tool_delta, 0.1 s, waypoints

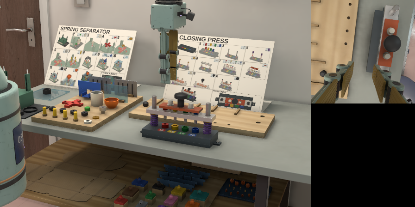R 47 382 1526, 1 100 -1, -41 -1 -91, 46. Base. Camera 579, 0 30 95, 100 0 0

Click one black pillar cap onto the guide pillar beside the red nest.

R444448528500498499486 B500500500
